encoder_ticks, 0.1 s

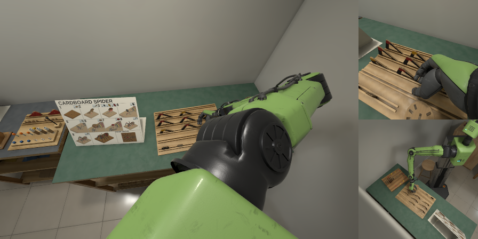R joints -57 69 92 2 117, 243 -459 110, 10 49 -86, 79 -56 -23, 20, tips 15 30 125, 23 65 125, 7 64 125, -10 41 66. Torso joints 887. Base. Head -52 58. Camera 93 -55 828, 33 -42 -85, -79 -62 0
1399,2828,3090,2069,3379,20,15,30,125,23,65,125,7,64,125,-10,41,66,887,0,0,2048,1456,2707

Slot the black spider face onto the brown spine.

1429,2775,3188,1963,3334,20,15,30,125,23,65,125,7,64,125,-10,41,66,887,0,0,2048,1457,2707
